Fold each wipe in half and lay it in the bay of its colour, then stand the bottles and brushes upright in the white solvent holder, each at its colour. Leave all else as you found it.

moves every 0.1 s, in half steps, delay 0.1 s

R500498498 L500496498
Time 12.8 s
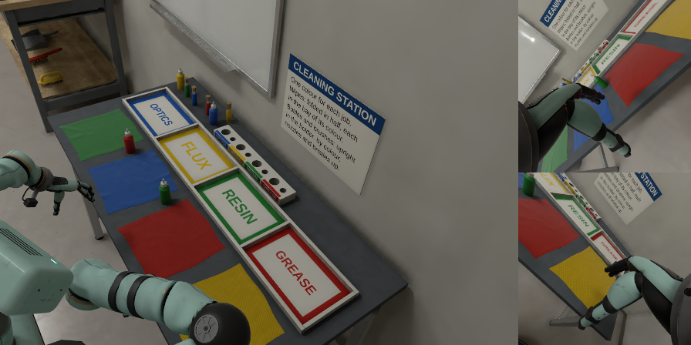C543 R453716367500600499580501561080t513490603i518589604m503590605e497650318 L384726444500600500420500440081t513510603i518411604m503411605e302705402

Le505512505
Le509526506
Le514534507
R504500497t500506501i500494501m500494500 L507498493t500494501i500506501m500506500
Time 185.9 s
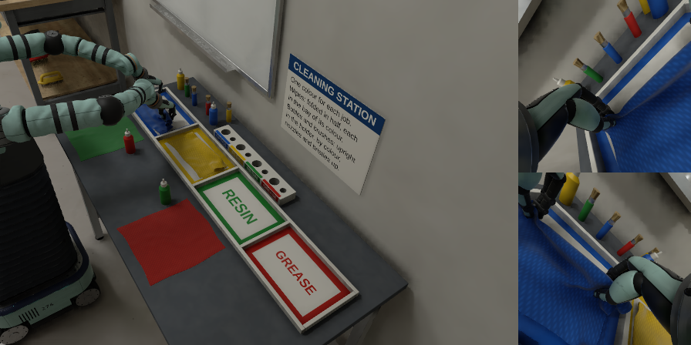C543 R421760598496600506582500558000t513533604i518545605m503542605e395691511 L402760637500600500419500442000t512469605i518457606m503458605e310697624

R505500505 L505500505
R502498502 L503500504
R502498500 L500498500
hold
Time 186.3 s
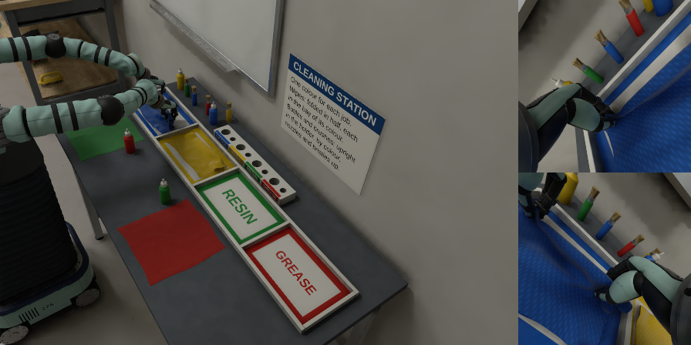C543 R422761599496600506582500558000t513533604i518545605m503542605e394692513 L404761639500600500419500442000t512469605i518457606m503458605e312699621

R498496498500500498500
hold
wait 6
Rt500498500i500501500m500502500 Lt500500499i500499500m500499500
Rt500491501i500509501m500511501 Lt500506500i500492501m500491501
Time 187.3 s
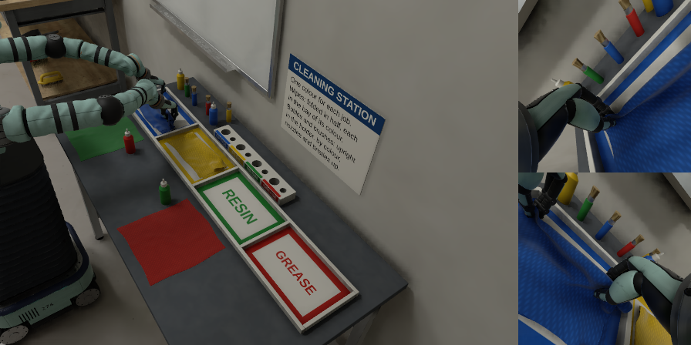C543 R422761599496600506582500558000t513533604i518545605m503542605e394692513 L404761639500600500419500442000t512469605i518457606m503458605e312699621

Rt500484500i500517500m500516500 Lt500513500i500484500m500484500
Rt500483500i500518500m500517500 Lt500514500i500482500m500482500
Rm500514499 Lm500487499
hold
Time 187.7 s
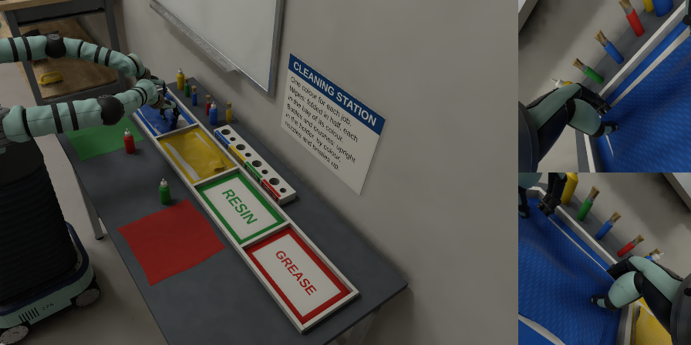C543 R422761599496600506582500558026t513519605i518560606m503557605e394692513 L404761639500600500419500442023t512480605i518444606m503444606e312699621

Rm500504500
Lm500499500
hold
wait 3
R503494504 L498492500
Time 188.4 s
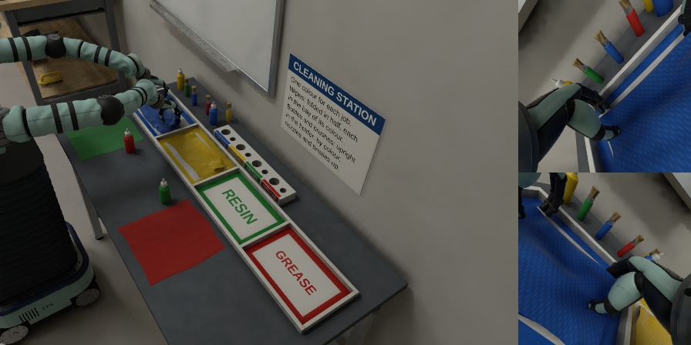C543 R422761599496600506582500558040t512513604i518565606m503565605e394692513 L404761639500600500419500442035t512484604i518437606m503437605e312699621

R510490508 L502486502
R516486511 L505482503
R517484513 L503478504
R516476511 L502472502
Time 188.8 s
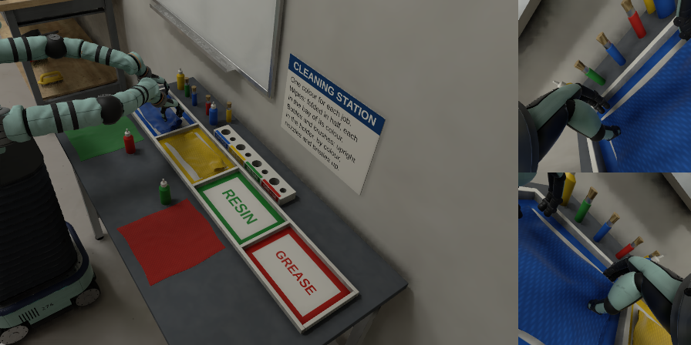C543 R425760601496600505582500558040t512513604i518565606m503565605e393693515 L405759640500600500419500442035t512484604i518437606m503437605e313698620

R514466509 L500464500
R509456506 L496456499
R505450503 L493452495
R504444499 L490448492
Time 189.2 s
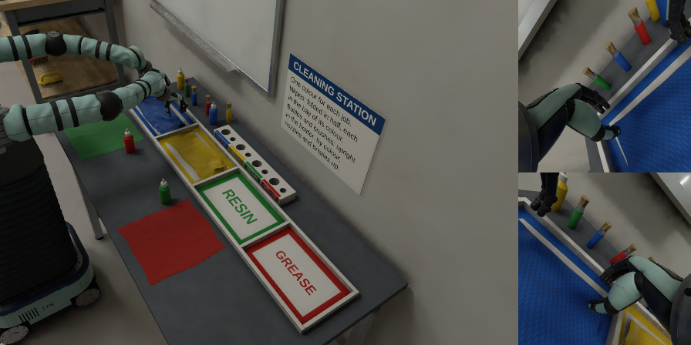C543 R429754604496600506582500558040t512513604i518565606m503565605e391690517 L406753640500600500419500442035t512484604i518437606m503437605e313695620

R500442498 L485448489
R488446490 L474450483e480464522
R476454480500500498500 L465456476
R464466473497500496500 L458464472
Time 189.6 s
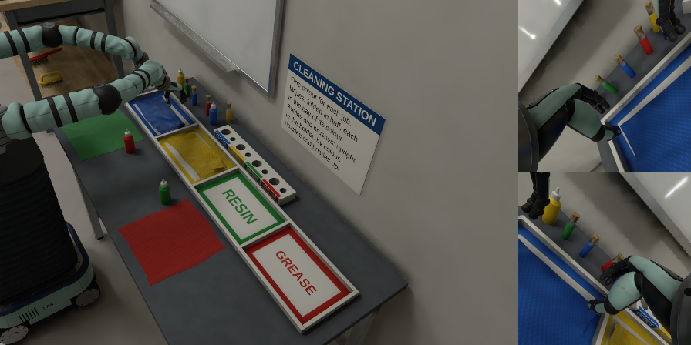C543 R429742604497600506582499558040t512513604i518565606m503565605e392683516 L403742638500600501419501442035t512484604i518437606m503437605e309687625

R457472468497498496500 L455472468500498500500
R455478466498498498500 L453478467
R454484464496498499500 L452484465500498500500
R457488468496498499500 L455488468
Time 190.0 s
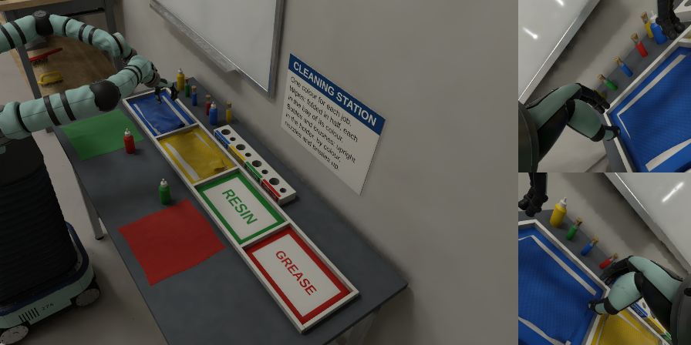C543 R420736597499600505581498558040t512513604i518565606m503565605e395676508 L394736632501600501419502441035t512484604i518437606m503437605e301680632

R460492471496498499500 L460492473
R464494474 L467494476
R471496477498500498500 L473496479500498500500
R478498484 L478498484
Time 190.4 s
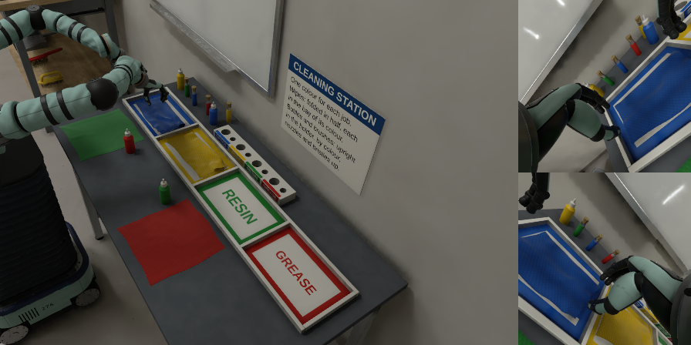C543 R412735591501600502581498559040t512513604i518565606m503565605e396671503 L386734625502600502420502441035t512484604i518437606m503437605e296677635

R484498489 L484498489e496492501
R491496494498500500500
R497496496
hold
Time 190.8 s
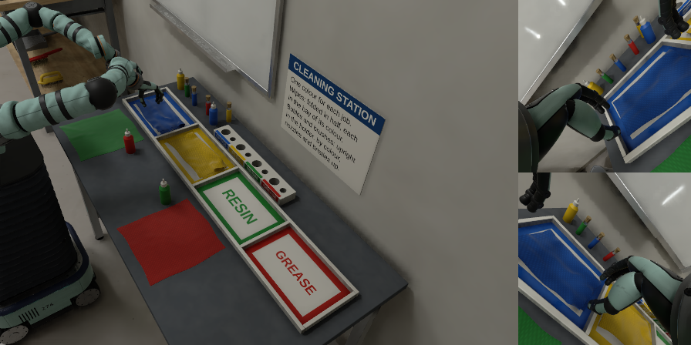C543 R409734588502600501580498559040t512513604i518565606m503565605e396669501 L383734623502600502420502440035t512484604i518437606m503437605e294675636

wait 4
L500496498
hold
hold
hold
R488498490t500498500i500502500m500502500 L488498490t500505500i500495499m500496500
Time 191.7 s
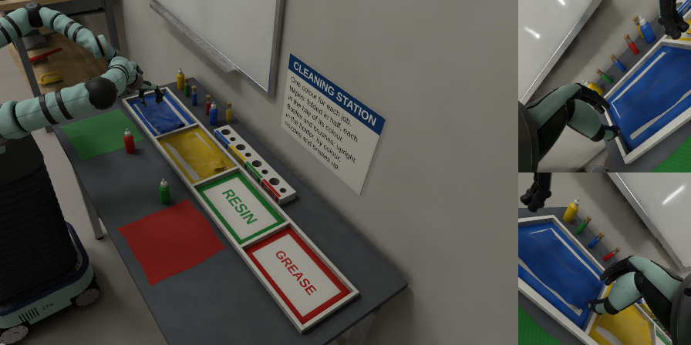C543 R409735588501600501580498559040t512513604i518565606m503565605e396669502 L383734623501600502420502440035t512484604i518437606m503437605e295675635

R476498482 L476498482
R464496474m500502500 L464498474i500496500
R457498468 L457498470
R452500465 L452498465498500500500m500499500
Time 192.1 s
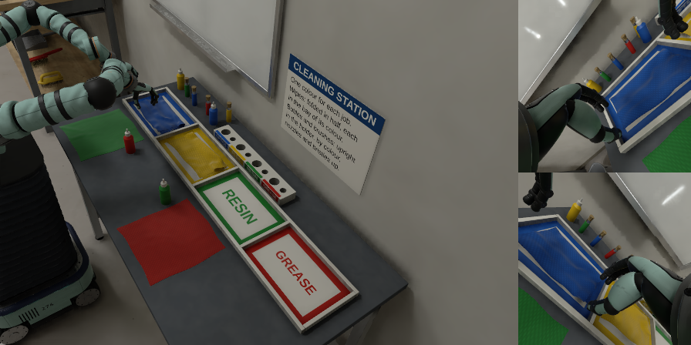C543 R403735584502600501580498559043t512511605i518567606m503567605e396668499 L377735619502600502420503440044t512489604i518432605m503433605e292674637

R447500462 L447500462
R447502460 L447502460
R447504460 L447504460
R447506460 L447506460
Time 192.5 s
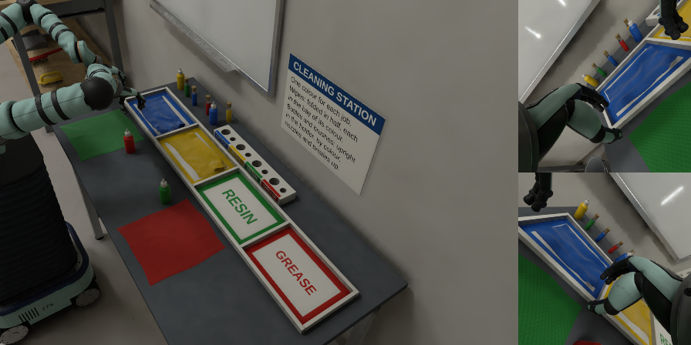C543 R392736576502600502580498559043t512511605i518567606m503568605e396666495 L366736611502600501420502440044t512489604i518432606m503432605e288672639

R447508458498500502500 L447506460
R449510459 L447510460
R451516461 L447518462
R454526462 L452528465
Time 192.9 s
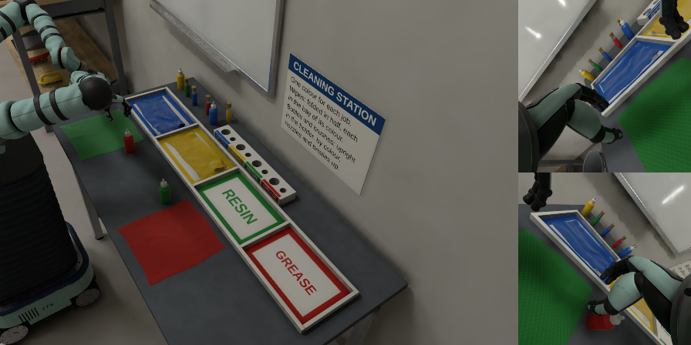C543 R381738567501600502580498559043t512511605i518567606m503568605e396664493 L355738602502600501420502440045t512489604i518432606m503432605e286671639

R459536467 L459536467e514512497
R471544475 L471542475
R482548483 L481546485
R490542492 L488544492500500502500
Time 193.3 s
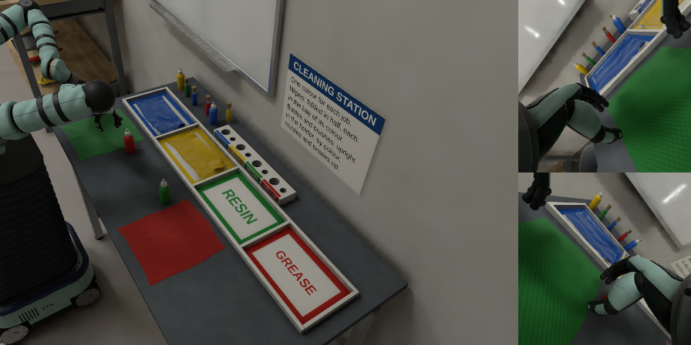C543 R373747560501600501580498559043t512511605i518567606m503568605e397668495 L347747596502600501420502440045t512489604i518432606m503432605e288674639

R495536495 L493536495
R497526496 L495526497
R497518496e496504513 L498518498
R498508498e496494511
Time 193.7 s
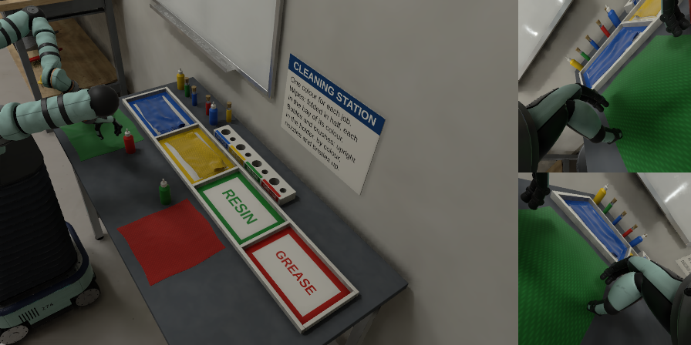C543 R372755559501600501580499559043t512511605i518567606m503568605e398674498 L346755595501600501420501440045t512489604i518432606m503432605e290680639

L498500498
hold
hold
R500508498e493496514 L500506498
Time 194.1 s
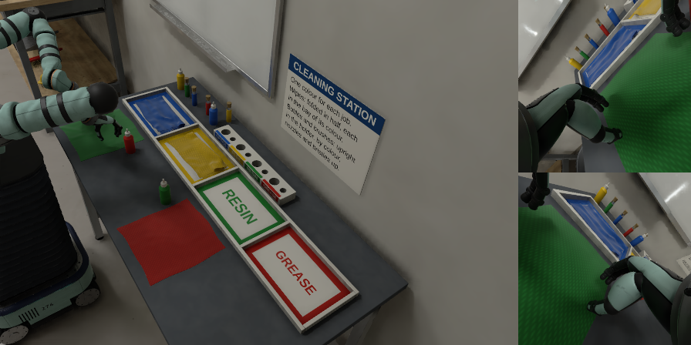C543 R372756560501600501580499559043t512511605i518567606m503568605e397673500 L346756595501600501420501440045t512489604i518432606m503432605e291681639

R500520498e485484529 L500518498
R500524498e483476536 L498524498
R500526498e478476543 L498526500
R498522498e476476544 L498524500
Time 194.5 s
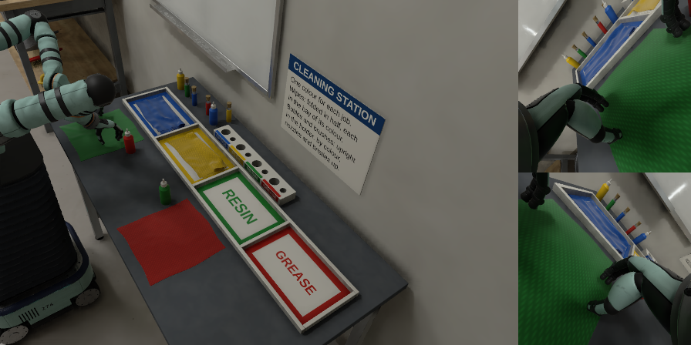C543 R373761559501600501580499559043t512511605i518567606m503568605e395669505 L346761595501600501420501440045t512489604i518432606m503432605e291684639

R500516498e475478540 L498518498
R500512498e478482533 L497512496
R500508498e484488524 L500508498
Re491494514
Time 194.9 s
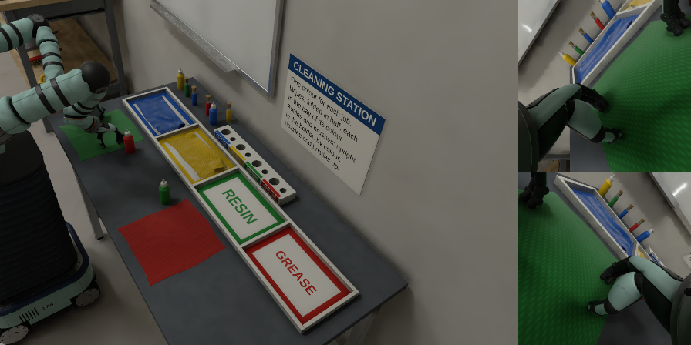C543 R373765559501600501580499559044t512511604i518567606m503568605e389664513 L346765595501600501420502440045t512489604i518432606m503432605e292688638

Rt501500500 Lt501499500
L500502500
L500502500500500500500
hold
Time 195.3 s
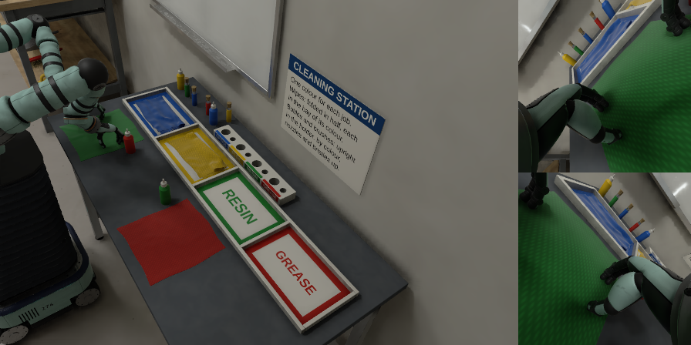C543 R373765559501600501580499559043t512511604i518567606m503567605e388663515 L346765595501600501420501440045t512490604i518433606m503432605e292688639

Rt501503500i500497499m500497500 Lt501497501i500503500m500503501
Rt500505500i500495500m500495500 Lt501494500i500505500m500505500
R500504498498500500500i500495500 Lt501495500i500505500
Ri500495500m500495500 L498504498500500500500i500506500m500506500
Ri500494500 Lt501500500i500506500m500505500
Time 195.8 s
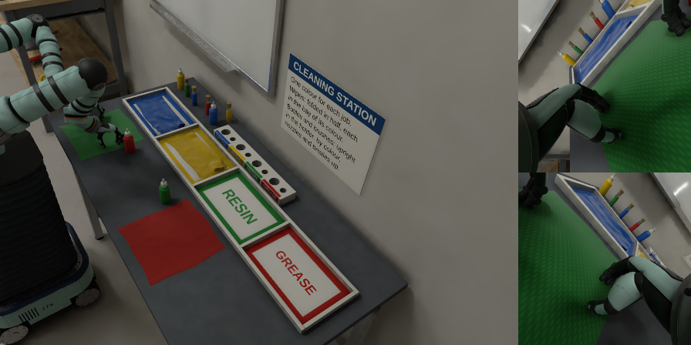C543 R373765559501600500580499559040t512512604i518563605m503565605e388663515 L346765595501600501420501440040t512489604i518437606m503436605e292688639

Rt500505500m500499500 L500504500m500505500
Rt500501500i500494500 Li500507500m500506500
Ri500493500 Li500508499m500506500
Rt501508499i500493498m500497499 L497504496498500502500i500503499m500506500
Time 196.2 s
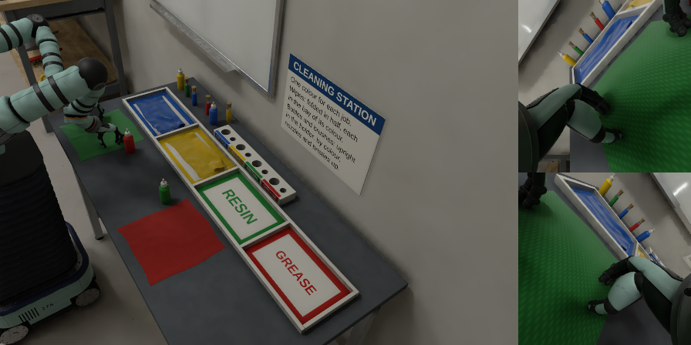C543 R373765560501600501580499559038t512512605i518561606m503565605e388663515 L346765596501600501420501440038t512490604i518439606m503441606e292688639

Rt502524495i499484495m500492498 Lm500506500
Rt504537487i499475490m500487496 Lm500506499
Rt504539484i499477490m501487496 Lt501490499i500506499m500504499
Rt503525488i499485494m501489497 Lt502475495i500515496m501509496
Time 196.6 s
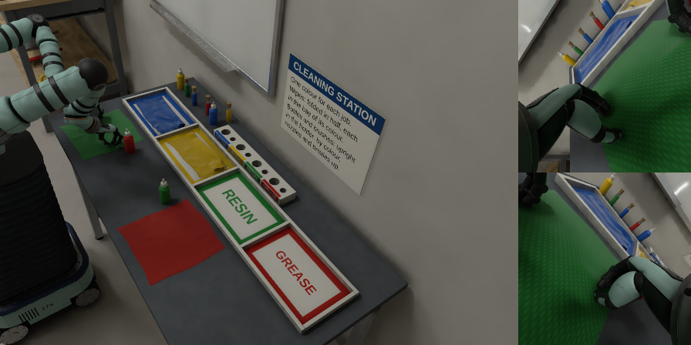C543 R373765559501600500580499559000t514536599i517543600m503555602e388663515 L346765596501600501420501440034t513490604i518441605m503444606e292688639

Rt503517492i499486494m500492498 Lt504462487i499523491m501514494
Rt500484507i499509504m499506504 Lt504462485i499522491m501514495
Rt501487508i499505504m500502504 Lt503476489i499515494m500511497
Rt502491506m500501503 Lt499516506i501489504m500493504
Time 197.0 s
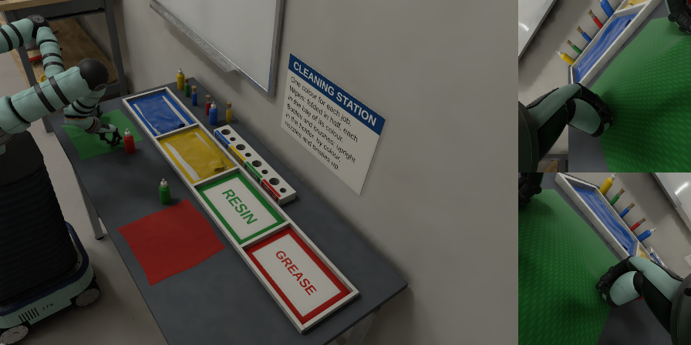C543 R373765559501600500580499559000t511537600i517544602m503550603e388663515 L346766595500600500420500440000t513462598i517457601m504458600e292689639

Rm500499502 Lt499511507i501495504m500495505
Rm500499501 Lt499506505i500497503
R500498498t503513495i500492497m500496499 Lt500500502
Rt505527486i499483491m500491496 Lt501492498i500504499m500502499
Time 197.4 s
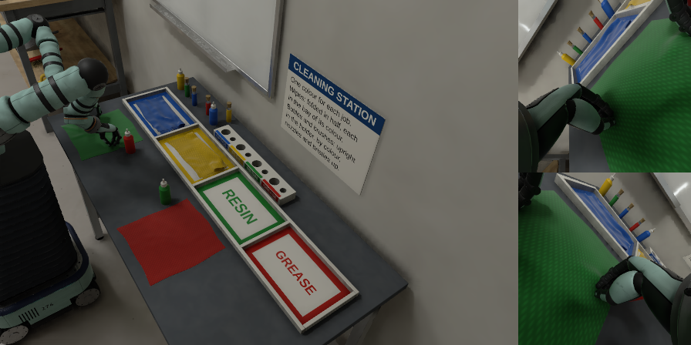C543 R373765559501600500580499559001t512534604i517545605m504549605e388663515 L346765595500600500420500440001t513468604i518454605m504455605e292688639

Rt506532479i498478487m500489494 Lt503478489i499514493m500508496
Rt506528481 Lt505466480i498521488m500513494
Rt507524484i498481489m501492496
Rt502486506i501510504m501502502 Lt500509504i498494502m500494502
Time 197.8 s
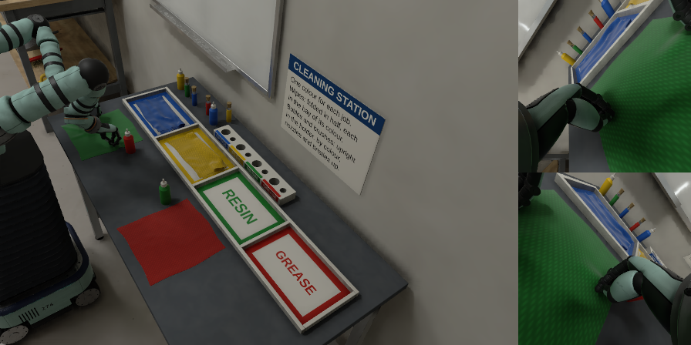C543 R373765559501600500580500559000t511547598i517536601m502545603e388663515 L346765596500600500420500440000t513459601i519458603m505459603e292688639

Li499494503m498494502
Li499494502
Rt502489504i500505502 Li499494502
Lm499498501
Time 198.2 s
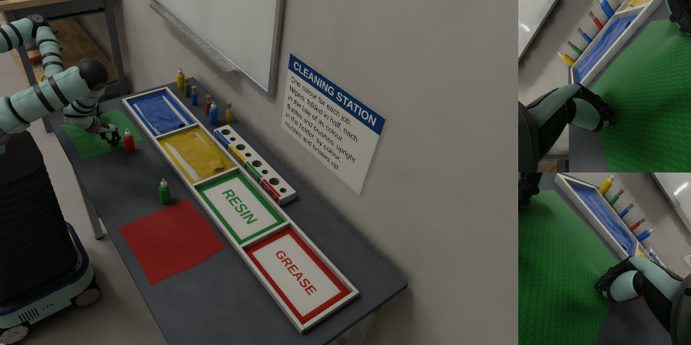C543 R373765559501600500580499559000t511542601i518543604m503546605e388663515 L346765595500600500420500440000t512466604i518455605m504455605e292688639

R500496500t502486504i500508502m500506501 L498500500t501508501i499489502m499493501
R500490500t502481503i500513501m500513501 L498492500t501516501i499482501m499486501
R500486500t501481501i499519500m501516500 L498488500t501523500i499475500m499479500
R500486498t500481500i500519500m501516500 L498486498t500520499i500479498m500482499
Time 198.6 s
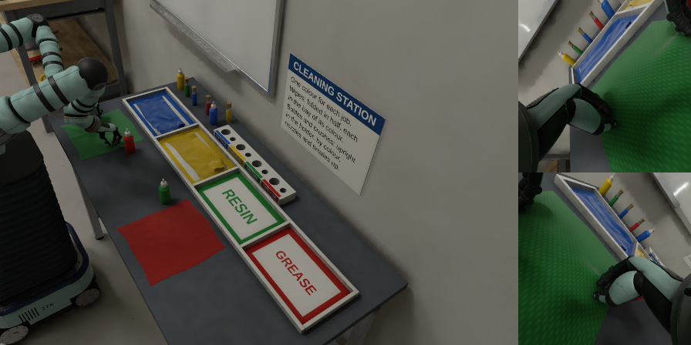C543 R373764559501600500580500560014t512527604i518553606m503555605e388662515 L346764595500600500420500440020t513476605i516443606m503445606e292688639

R498488498t500481500i500518500m500516500 L497488496t500516500i501486499m500485500
R498492498t500481500i500516500m500517500 L497492496t499515500i501489500m501486500
R500494498t500481500i500516500m500518500 L498494498t500516500i501488500m500485500
Rt500483498i500513499m500517499 Lt500516499i501489500m500484500
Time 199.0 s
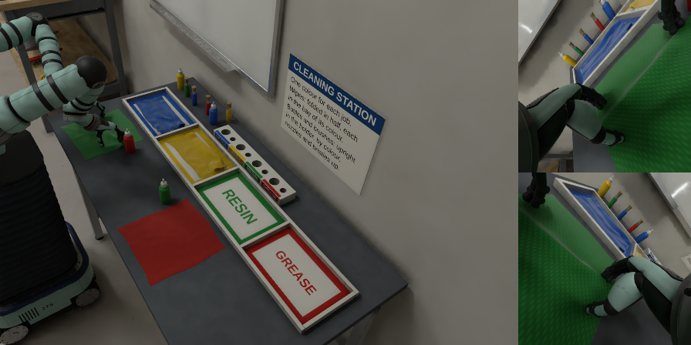C543 R373762559501600500580499559059t512504605i518576606m504576606e387660514 L345763595500600500420500440062t513497605i517422605m503424605e292687639

Ri500510498
Rm500505500 Li500495499
hold
hold
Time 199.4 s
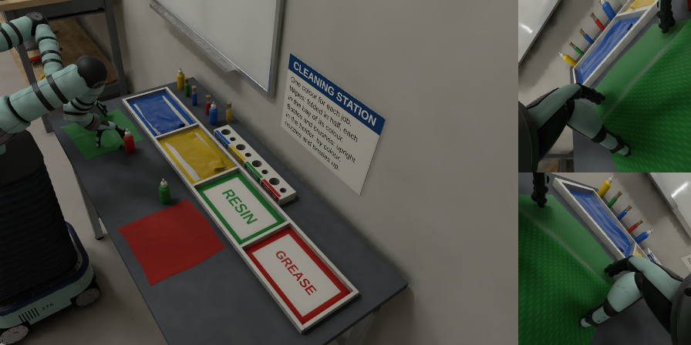C543 R373762559501600500580499559080t512490603i518588604m504589605e387660514 L345762595500600500420500440081t513511603i518411604m503411605e292686639

R498498498500498502500
hold
R500498498500500500500
hold
hold
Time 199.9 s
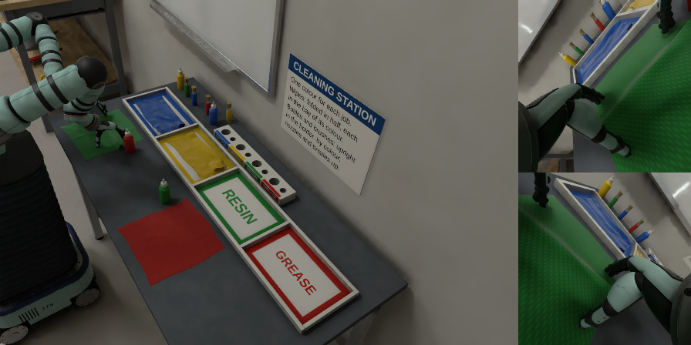C543 R373762559500600500580500560080t512490603i518589604m504589605e388660513 L345762595500600500420500440081t513511603i518411604m503411605e292686639

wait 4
L500498498
R498500498 L500500498
R498502498 L498502498
R500502498 L498502498
R500502498 L500502498
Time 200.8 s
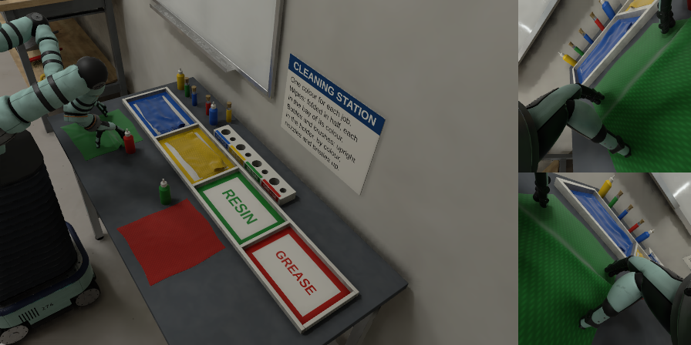C543 R373763559500600500580500560080t512490603i518589604m504589605e388661513 L345763595500600500420500440081t513511603i518411604m503411605e292687639

R498504498 L500504498
R498504500 L498504498
R500504500 L498504498
R500504498 L498504498
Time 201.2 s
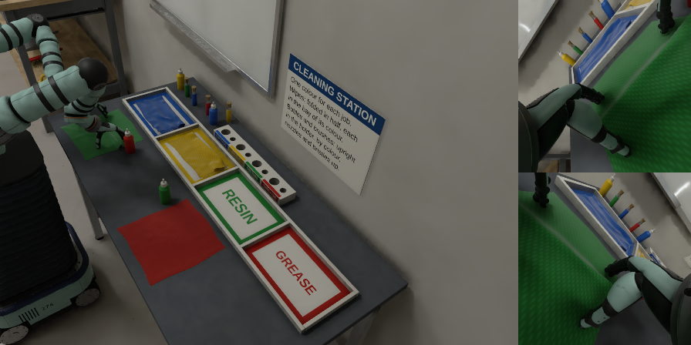C543 R373764559500600500580500560080t512490603i518589604m504589605e388662514 L345764595500600500420500440081t513511603i518411604m503411605e292688639

R499504496 L500504498
R498504498 L500504498
L500506500
R500504500
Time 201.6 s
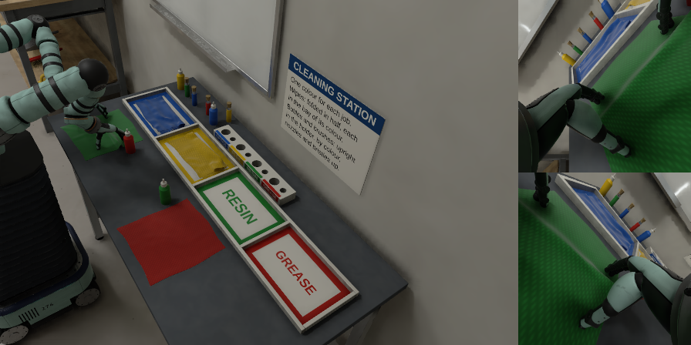C543 R373765559500600500580499560080t512490603i518589604m503590605e388663515 L345765595501600501420501440081t513511603i518411604m503410605e292689639

Lm501500501
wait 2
Rt500503501i500498501m500498500 Lt500495501i500504501m501502500
Rt500511502i500491502m500492501 Lt500490501i500510501m501508500
Ri500491501m500487500 Lt500490502i500513501m500513501
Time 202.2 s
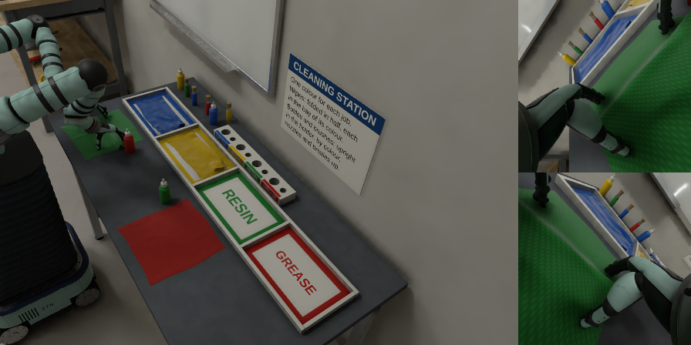C543 R373765559501600501580499560080t512491603i518588604m503590604e388663515 L346765595501600501420501440081t513511603i517413605m503411605e292689639

Rm500486501 Lt500490502i500507501m500514501
Rt501507501i500495500m500499501 Lt500496501i500507500m500502501
Rt500507500i500494500 L495506497t500485502i500507501m500505501
Lt501469501i500517501m501510501
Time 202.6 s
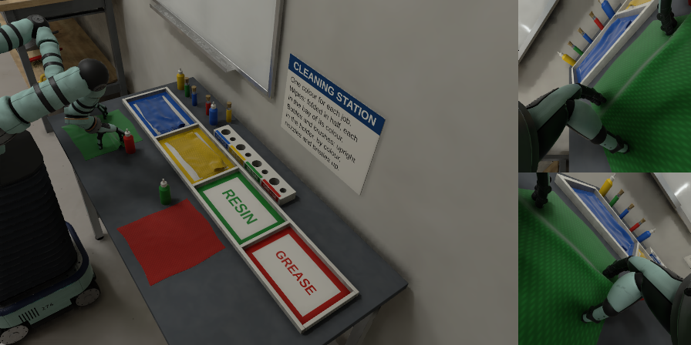C543 R373765559501600501580499560073t512497604i518579605m503587605e388663515 L346765595501600501420501440077t513507604i517422605m503414605e292689639

R500504498t500503500i500498500m500497500 Lt502454495i500526498m501517500
Rt501520500i500488500m500490500 Lt503455493i500526497m501517500
Rt502535496i499478498m500483500 Lt504461490i500523495m500514499
Rt503545491i499471496m500481500 Lt504468487i499519494m500519497
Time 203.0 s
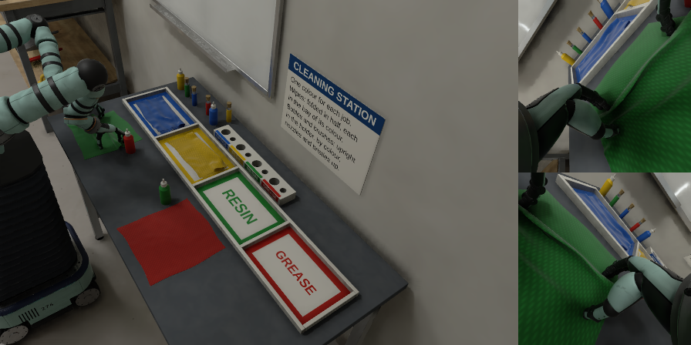C543 R373765559500600500580500560062t512503604i518573605m503583605e388663515 L345765595500600500420500440023t513472603i517445604m504429605e292689639

Rt503538490i500477495m500484499 Lt501492497i500511497m500515499
Rt502521493i500487497m500483499 Lt499504502i500505499m500510500
Rt500500501i500496500 Lt499507503i500502500m500505501
Rt499493503i500500501m500488500 L493504495t499508504i500501501
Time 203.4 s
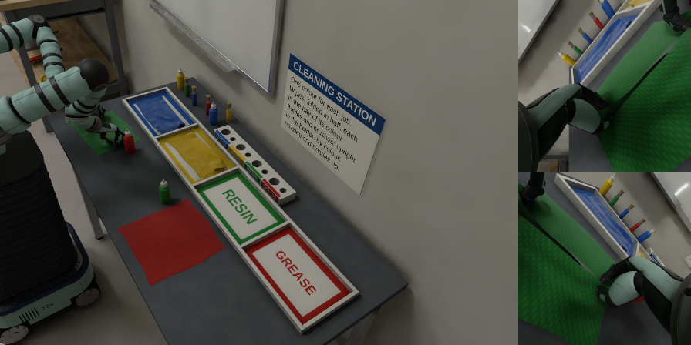C543 R374765560501600501580499560009t514538599i517549602m503571604e388663515 L346765596501600501420501440006t514462600i518450603m504438604e292689639

R495502493t499492503i500501501 Lt499508503i500499501
Rt499492503i500502501m500493500 Lt500507502
R497502496t500493502i500503501m500495500 Li500498501
Rt500489503i500508502m500494501 L495504497t500506502
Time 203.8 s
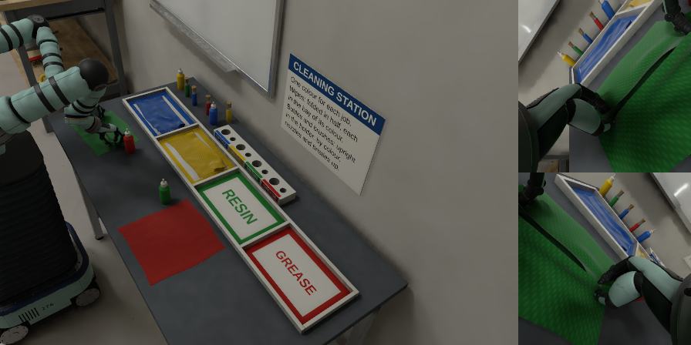C543 R373765559501600501580499560016t513530602i517550603m503567605e388663515 L346765595501600501420501440013t513469602i517450604m504437605e292689639

Rt500485502i500517502m500497501 Li500498501
Rt499482501i500522501m500503501 Lm499504500
Rt500478500i500518500m500510500 Lt499505501
Rt500479499i500513499m500511500
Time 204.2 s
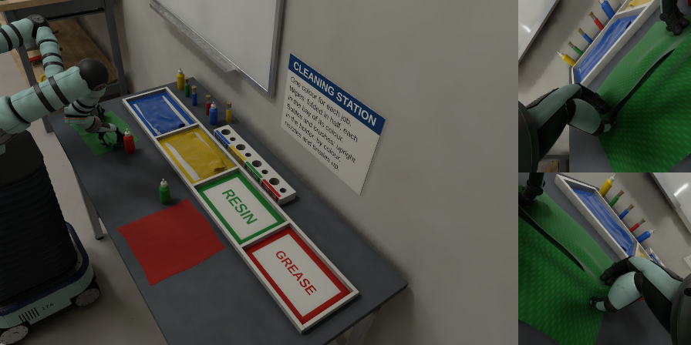C543 R373765559501600501580499560040t513516604i517569606m503567605e388663515 L346765595501600501420501440014t513470603i517449605m504438605e292689639

Rt500480499i500504500m500511500 Li500498500
R500498500500500500500t500484498m500510500 L500498500500500500500t500505501
Ri500498500m500510500
R500498500t500504501
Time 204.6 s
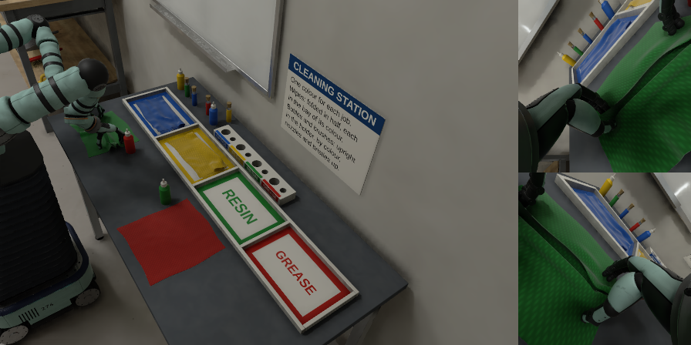C543 R373765559500600500580499560069t513495603i517576605m503577605e388663515 L346765595501600501420501440017t513473603i517448605m503440605e292689639

Rt500509502
Rm501501500
Rm500496500
Rt500503500m500495501 Lt500500501i500501500m500501500
